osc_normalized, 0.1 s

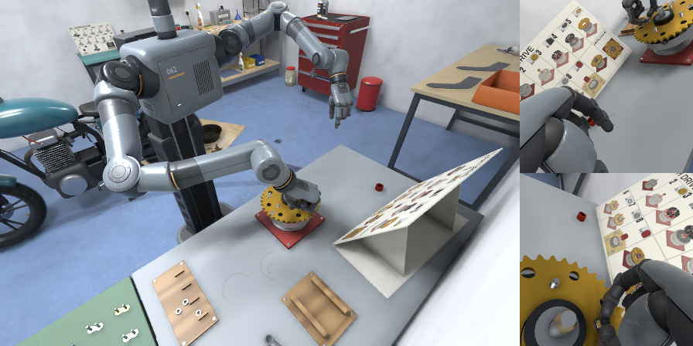R 621 -58 107, -5 1 -100, 76 65 -3, 1, tips 17 33 107, 25 57 110, 6 44 65, -13 42 58. L 517 347 184, 0 0 -100, -76 65 0, 36, tips 17 -10 124, 27 -82 125, 6 -44 75, -13 -40 67. Base. Camera 851 -486 668, -51 56 -66, 77 63 -6

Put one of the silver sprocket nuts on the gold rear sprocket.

[0.000, 0.000, 0.000, 0.000, 0.000, 0.000, 1.00, 0.000, 0.000, 0.000, 0.000, 0.000, 0.000, 0.000, 0.000, 0.000, 0.000, 0.000, 0.000, 0.000, 0.000, 0.000, 0.000, 0.000, 0.000, 0.26, 0.000, 0.000, 0.000, 0.000, 0.000, 0.000, 0.000, 0.000, 0.000, 0.000, 0.000, 0.000, 0.000, 0.000, 0.000]
